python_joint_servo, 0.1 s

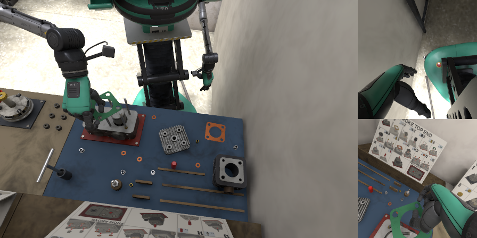R joints 91 83 -84 134 57 -69 79, 450 -252 1009, 6 19 -98, 95 -31 0, 14, tips 18 26 107, 18 66 109, 6 45 63, -10 43 56, -22 42 51. L joints -48 5 0 123 1 -75 34, 73 212 636, -60 -27 -76, -63 -43 65, 96, tips 15 12 123, 21 -106 124, 4 -106 125, -13 -107 122, -28 -104 102. Torso joints 273. Base. Camera 767 -119 1522, -46 16 -87, 23 97 6
right.servo_j([1.583, 1.442, -1.474, 2.331, 1.002, -1.211, 1.374])
right.gripper.move(0.014)
right.move_thumb(0.018, 0.026, 0.107)
right.move_index(0.018, 0.066, 0.109)
right.move_middle(0.006, 0.045, 0.063)
right.move_ring(-0.010, 0.043, 0.056)
right.move_little(-0.022, 0.042, 0.051)
left.servo_j([-0.841, 0.084, -0.002, 2.143, 0.009, -1.307, 0.595])
left.gripper.move(0.096)
left.move_thumb(0.015, 0.012, 0.123)
left.move_index(0.021, -0.106, 0.124)
left.move_middle(0.004, -0.106, 0.125)
left.move_ring(-0.013, -0.107, 0.122)
left.move_little(-0.028, -0.104, 0.102)
torso.move(0.273)
base.move(0.000, 0.000, 0.000)

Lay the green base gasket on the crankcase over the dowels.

right.servo_j([1.574, 1.489, -1.451, 2.340, 1.174, -1.057, 1.047])
right.gripper.move(0.000)
right.move_thumb(0.018, 0.030, 0.105)
right.move_index(0.019, 0.061, 0.106)
right.move_middle(0.006, 0.045, 0.064)
right.move_ring(-0.010, 0.043, 0.055)
base.move(0.000, 0.000, 0.001)
